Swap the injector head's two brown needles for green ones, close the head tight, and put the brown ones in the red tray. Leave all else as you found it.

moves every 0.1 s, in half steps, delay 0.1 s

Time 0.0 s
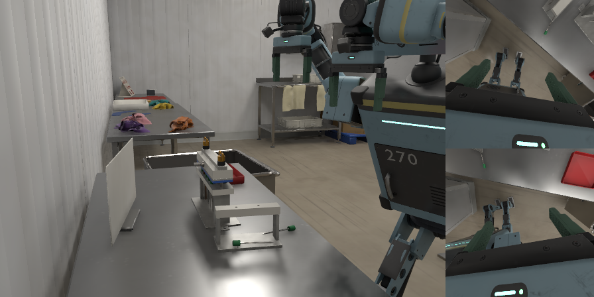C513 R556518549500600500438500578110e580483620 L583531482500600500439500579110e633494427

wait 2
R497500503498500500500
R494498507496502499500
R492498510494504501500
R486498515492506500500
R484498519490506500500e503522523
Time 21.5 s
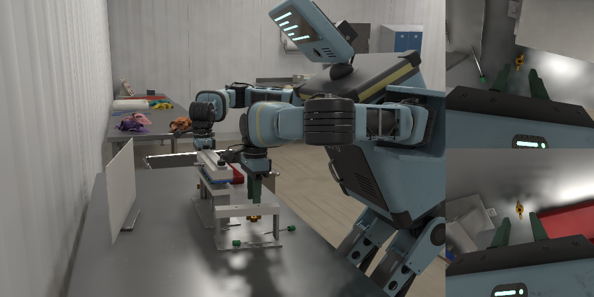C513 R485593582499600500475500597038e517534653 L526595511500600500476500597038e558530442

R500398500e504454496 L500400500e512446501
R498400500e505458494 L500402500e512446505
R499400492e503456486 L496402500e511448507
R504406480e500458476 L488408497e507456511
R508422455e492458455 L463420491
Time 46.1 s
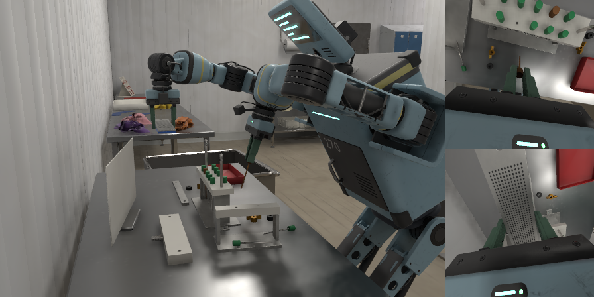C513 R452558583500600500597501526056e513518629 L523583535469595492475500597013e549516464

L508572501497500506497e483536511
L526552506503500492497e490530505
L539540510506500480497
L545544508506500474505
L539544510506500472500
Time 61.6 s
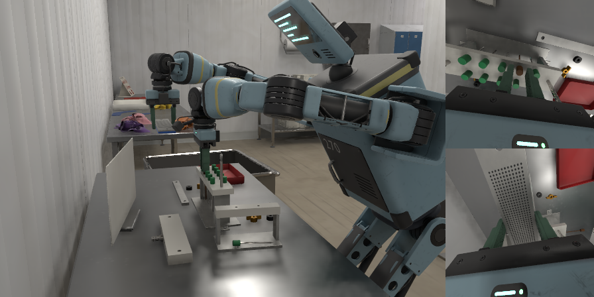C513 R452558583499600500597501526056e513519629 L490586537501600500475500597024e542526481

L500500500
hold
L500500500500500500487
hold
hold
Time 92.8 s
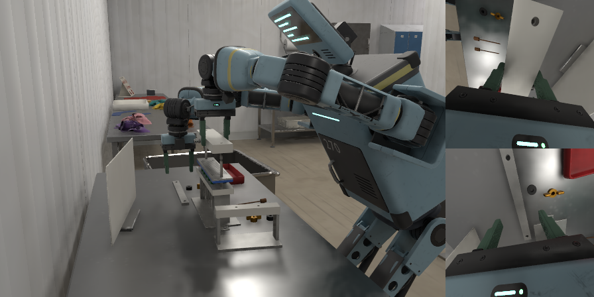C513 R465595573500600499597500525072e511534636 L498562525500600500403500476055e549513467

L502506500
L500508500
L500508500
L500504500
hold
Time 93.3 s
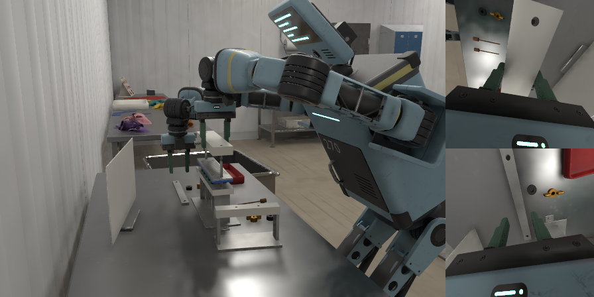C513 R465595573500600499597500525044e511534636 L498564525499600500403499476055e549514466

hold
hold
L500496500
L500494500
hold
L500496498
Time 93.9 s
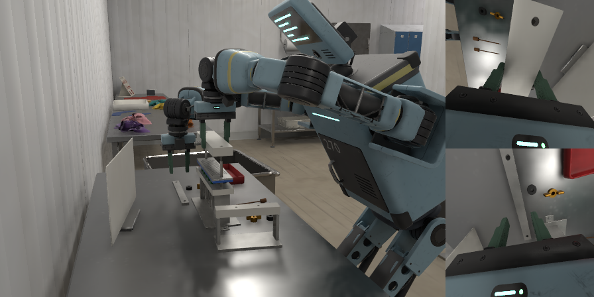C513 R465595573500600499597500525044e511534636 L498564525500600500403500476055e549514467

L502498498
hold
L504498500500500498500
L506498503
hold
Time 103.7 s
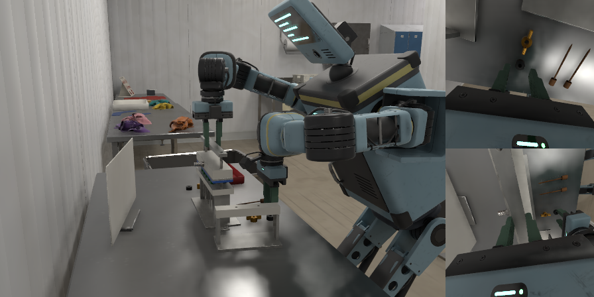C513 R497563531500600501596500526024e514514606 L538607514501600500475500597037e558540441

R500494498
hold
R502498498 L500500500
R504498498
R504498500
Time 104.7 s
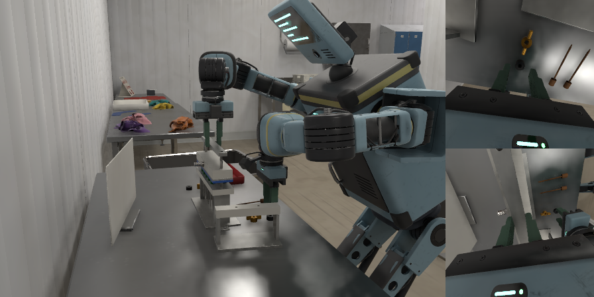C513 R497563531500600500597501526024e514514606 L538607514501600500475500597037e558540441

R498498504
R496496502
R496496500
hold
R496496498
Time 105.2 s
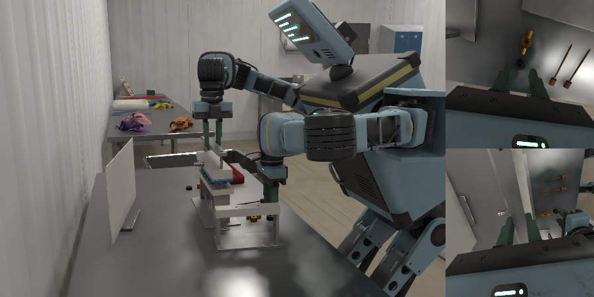C513 R497563531500600500597500526024e514514606 L538607514501600500475500597037e558540441

R498496496
hold
R500498496
R502498496
R504496498
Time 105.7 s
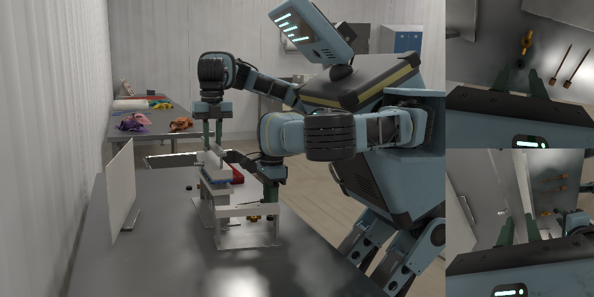C513 R497563531500600500597500526024e514514606 L538607514501600500475500597037e558540441

R504496500
hold
R500498502
hold
hold
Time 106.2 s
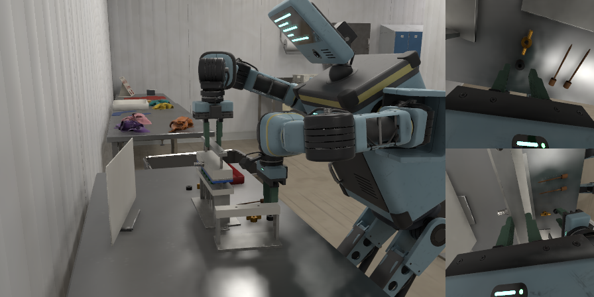C513 R497563531500600500597500526024e514514606 L538607514501600500475500597037e558540441

R500500500
hold
hold
hold
R500504500504500496500
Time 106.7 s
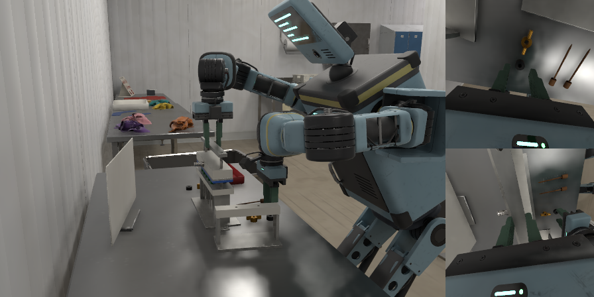C513 R497563531500600500596500526024e514514606 L538607514501600500475500597037e558540441

R500510498507500493500
R500514498507500493500
R498514500504500496500
R498516500
R498514500
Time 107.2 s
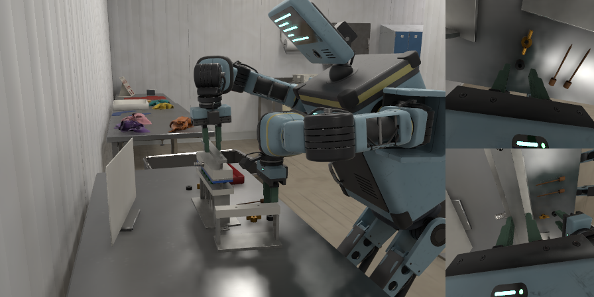C513 R497567531504600505596494526024e513517603 L538607514501600500475500597037e558540441

R500512500493500505500
R500510500491500509500
R500504500493500505500
hold
R502496500498500500500
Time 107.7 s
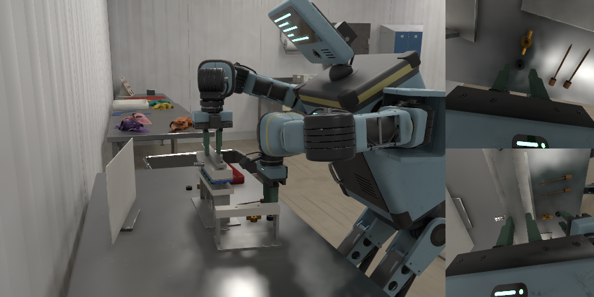C513 R497570531500600500597499526024e513518606 L538607514501600500475500597037e558540441

hold
hold
R500504500
R500510500
R500510500
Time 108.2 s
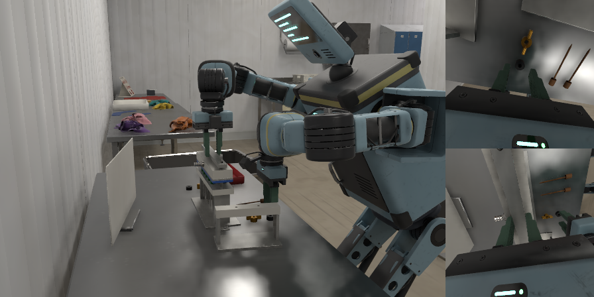C513 R497571531500600500597500526024e512518606 L538607514501600500475500597037e558540441

R500508500
hold
hold
hold
R500502502504500502514
hold
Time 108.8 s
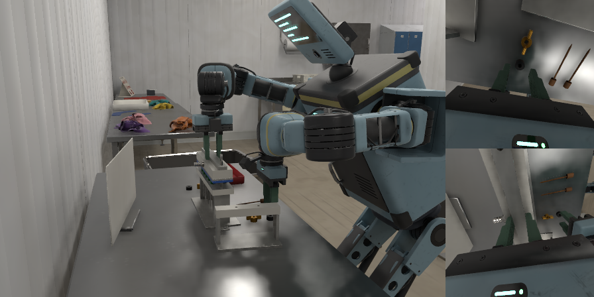C513 R497572531501600499597500526024e512519607 L538607514501600500475500597037e558540441

R500500500502500500500
hold
R500496500500498500500
R500468500500492500500
R500438502500484500500
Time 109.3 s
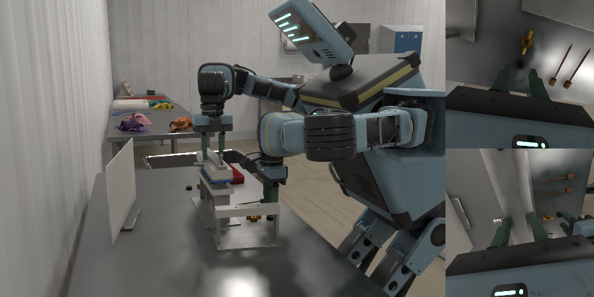C513 R497572531500600500596500527038e512518607 L538607514501600500475500597037e558540441

R495434512500478500500
R490450525502476500500
R478474544500472500500
R470492562500468500500e497498554
R463500579500464498500
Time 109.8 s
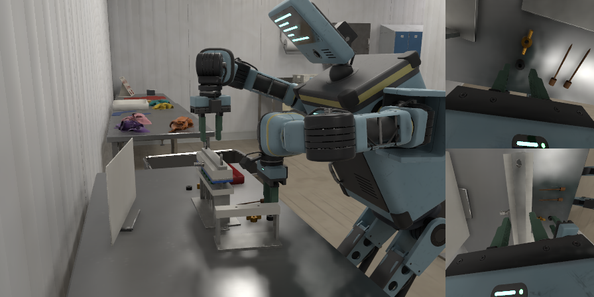C513 R493559538500600500588500548038e513514614 L538607514501600500475500597037e558540441

R460500587500462498500
R460502591502462500500
R460500591502462500500
R460500589500462500500
R460502585500460500500
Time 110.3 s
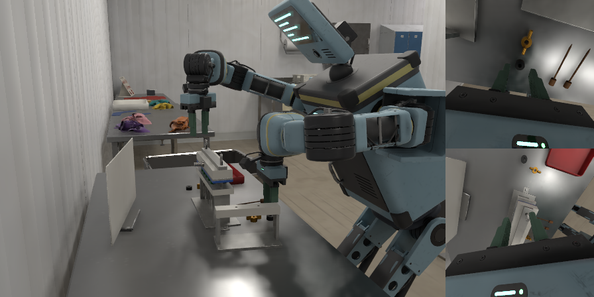C513 R482559561500600500566500575038e513518633 L538607514501600500475500597037e558540441

R465508575500460500500
R470518568502460500500e508514543
R475532556502462500500e507518537
R478546548500462500500e505526535
R485568535500460500500e502534528
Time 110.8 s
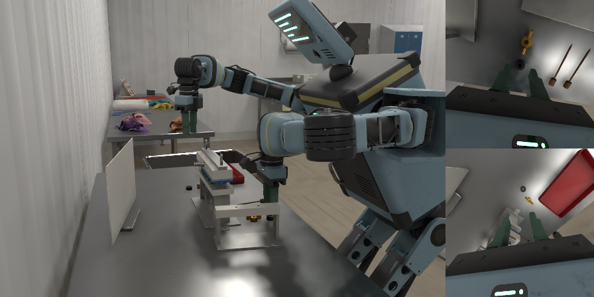C513 R474564580500600500534500594038e515524645 L538607514500600500475500597037e558540441

R490584521500460500500e500540522
R497596510500460500500e497542516
R500598504500462500500 Le500494498
R500596500500462500500
R500596500500462500500
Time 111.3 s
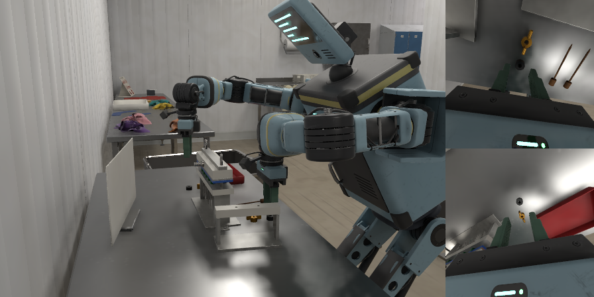C513 R472588584500600500499500600038e515535648 L538607514500600500475500597037e558539441

R502586500500466500500
R502568500500474500500
R500538500500486500500
hold
hold
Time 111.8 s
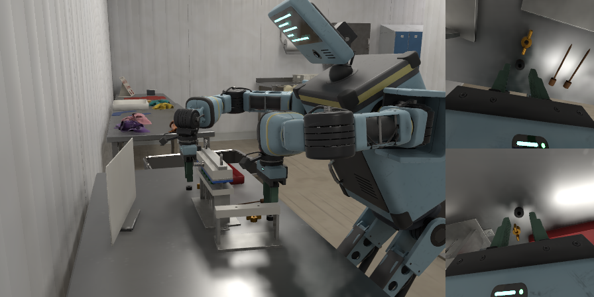C513 R472605584500600500475500597038e514542648 L538607514500600500475500597037e558539441

R500498498500500500500
R500502498 L500504500
R498522498 L500522500500500502500
R498540500 L498540500
R498540500 L498542500
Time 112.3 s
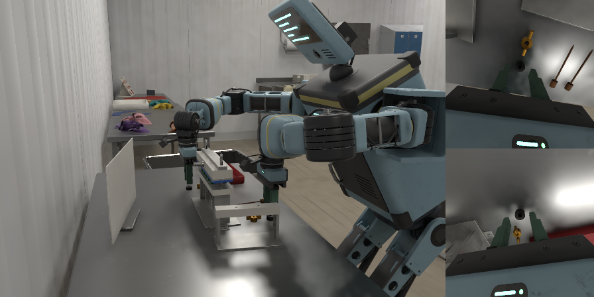C513 R472609584500600500475500597038e514544647 L538611514500600500475500597037e558542441

R500530500 L498530500
R500516500 L500516498
hold
R500500500
hold
R500500500500500500462 L500500500500500500462
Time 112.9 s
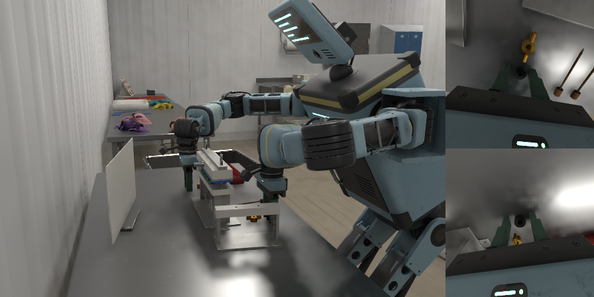C513 R472613583500600500475500597038e514546647 L538615514500600500475500597037e558544442

hold
hold
hold
R500496500 L500496500
R500476500 L500478500
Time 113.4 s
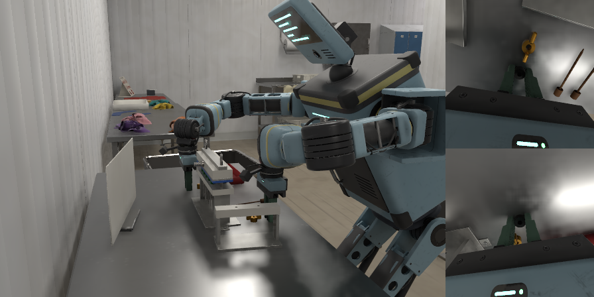C513 R472613583500600500475500597021e514546647 L538615514500600500475500597021e558544442

R500448500 L500456500
R500420500 L502430500
R500402500e504450504 L502410502e506444497
R498392500 L500402500e508436499
R498390500500500500500 L500400500
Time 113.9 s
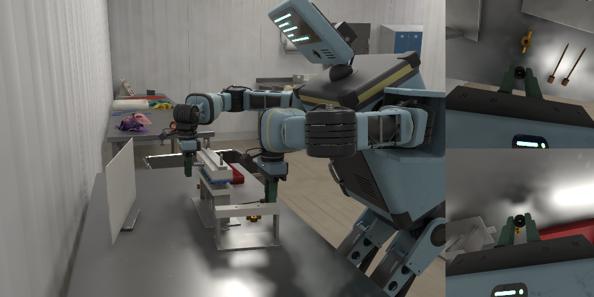C513 R472595584500600500475500597021e514535648 L538598514499600500475500597021e559533441

R500392498 L500402500
R502394496 L500402500
R509396485 L492402497
R519404468 L480404494e512452505
R535428443e497458462 L459418490e505462510
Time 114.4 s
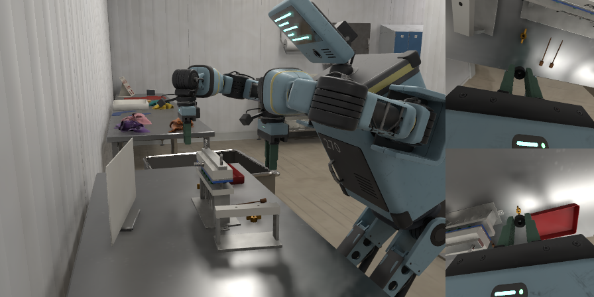C513 R473566581500600500475500597021e515524644 L536572514500600500475500597021e562519441

R549458424e494466455 L435436484e499476514
R556482413 L418462479500500500500e490488517
R558498413 L406482476
R546512430 L402494475
R532522453 L406502476
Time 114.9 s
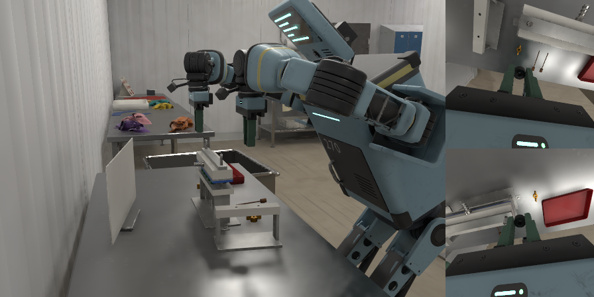C513 R487558561500600500475500597021e513518631 L517559508501600500475500597021e559517447

R514518477 L427514481500500502500
L453524488
L476518494
R502500500
L500502500
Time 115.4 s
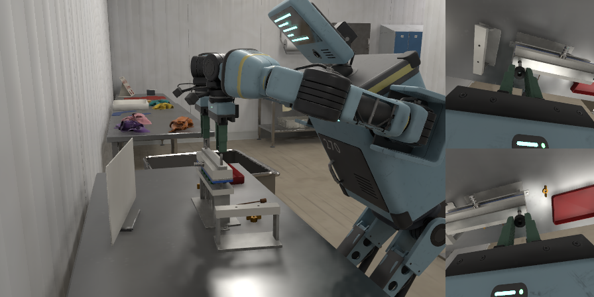C513 R490561556500600500475500597021e512519629 L503562505500600500475500597021e555520450

R500500500
hold
hold
R500502500 L500502502
R500506500 L502506502
R500510500 L502510502
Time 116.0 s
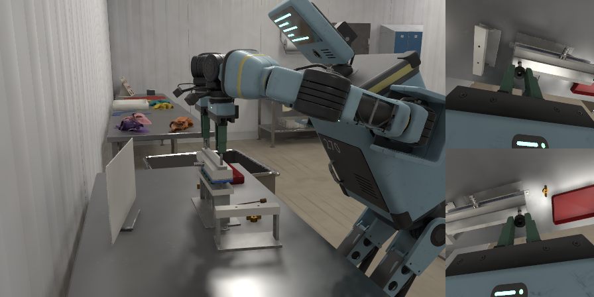C513 R490561556500600500475500597021e512520629 L503563505500600500475500597021e555520450

R500512500 L500512500
R500512500 L500512500
R500512500502500498500 L500512498502500498500
R500512500504500496500 L500512500504500496500
R500510498506500497500 L500514500507500495500
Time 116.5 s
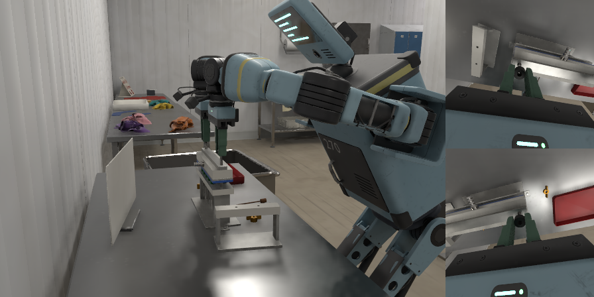C513 R490564556501600501475499597021e512521628 L503566505500600501475499597021e555522449

R500510498506500499500 L500510500506500497500
R498510500504500498500 L500510498506500497500
R500510500502500496500 L500510498
R500510500502500498500 L500512500
R500512500500500502500 L500512500498500502500
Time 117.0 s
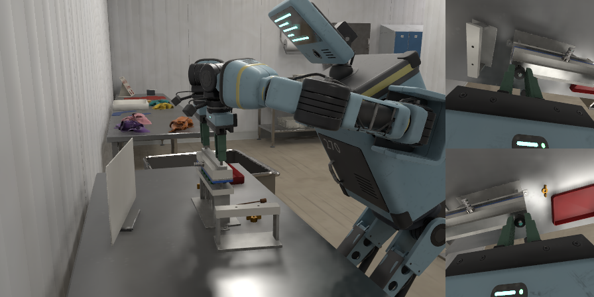C513 R490567556503600505475496597021e511522626 L503569505503600506475495597021e555525448

R502510500494500503500 L500510500494500503500
R502510500491500505500 L502510500491500505500
R500510500492500503500 L502510502492500503500
R500508500496500502500 L502508500496500502500
hold
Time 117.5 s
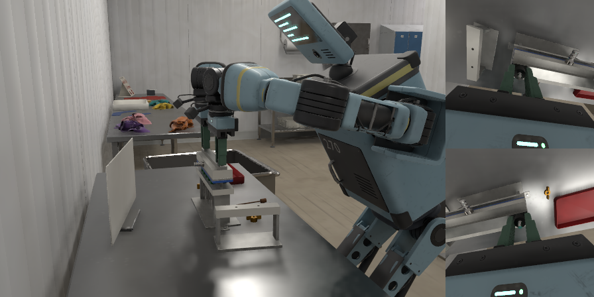C513 R490570556500600500475500597021e511524630 L503572505500600500475500597021e555525449

hold
hold
R502502500500500500517 L502500500500500500517
Le502492500
R500500500
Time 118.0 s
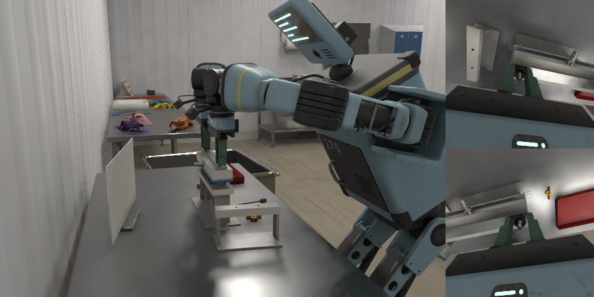C513 R490570556500600500475500597038e511524630 L503572505500600500475500597035e555524449

hold
R500484500 L500482500
R500456500e506476499 L500450500
R496442518e511466511 L521438508
R492450547 L561454517
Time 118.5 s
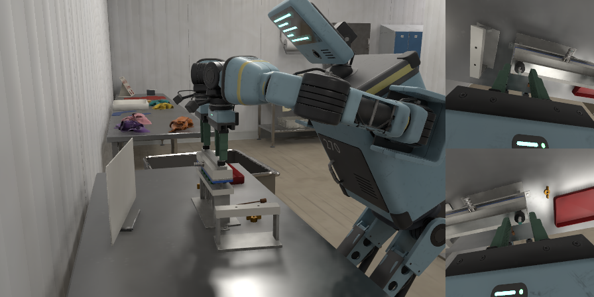C513 R490563557500600500475500597038e512520630 L505564505500600500475500597038e556520449

R485472575 L590486524
R484494589 L596514527
R482520587 L578546521
R485546575 L549582512500500498500e504530482
R489572553 L524604506e495544490
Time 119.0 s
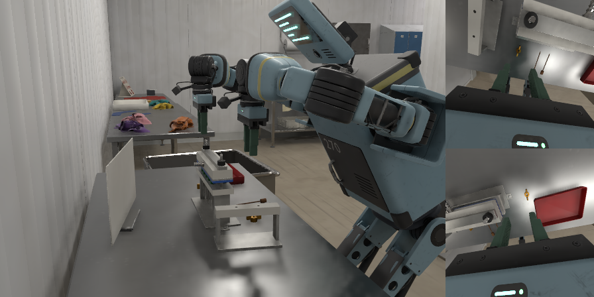C513 R486564579500600500475500597038e517523648 L525571511499600500475500597038e560522443

R494588528 L508610503e491552493
R499596508e499524510 L500610500e490554495
R502598500e497538508 L498610498e492558497
R502598500e495550506 L500600498e494552497
R500598500e497548506 L500582502
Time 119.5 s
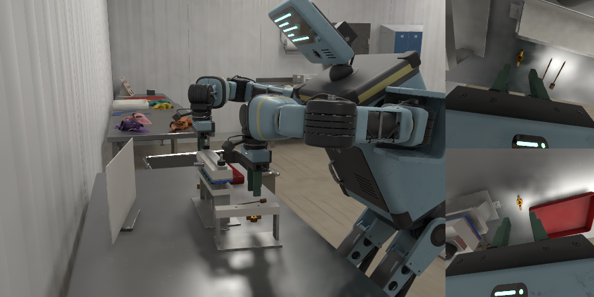C513 R485589582500600500475500597038e517534652 L526600511500600500475500597038e558536442

R500586502e498538502 L500554502
R502572500e498530500 L500524500
R502548500
hold
R500502500
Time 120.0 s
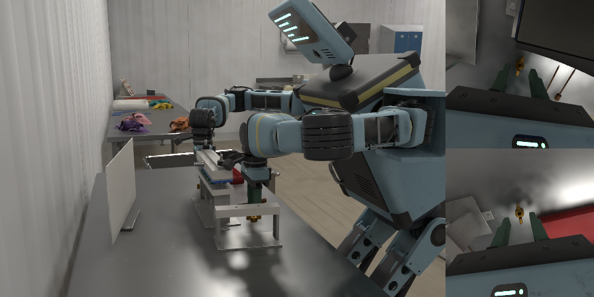C513 R485605582500600500475500597038e516541652 L526607511500600500475500597038e557540442

hold
R500500500
R498512500 L498512500
R498532500 L498532500
R500542500 L498542500
R500538500 L498538500
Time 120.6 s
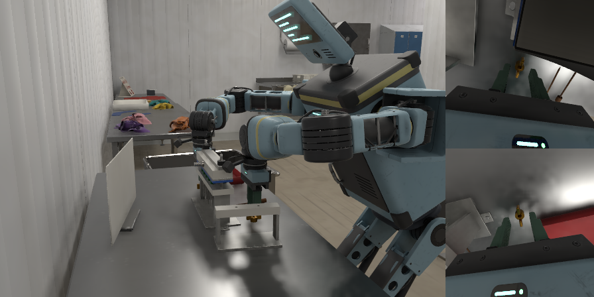C513 R485609582500600500475500597038e516544652 L526611511500600500475500597038e557543442

R500524500 L500524500
hold
L500502500
hold
hold
R500500500498500500462 L500500500500500500462
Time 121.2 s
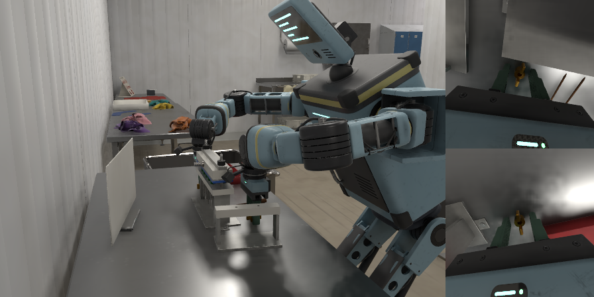C513 R485614582500600500475500597038e516545652 L526615511500600500475500597038e557545443

hold
R500500500500500500500
hold
hold
hold
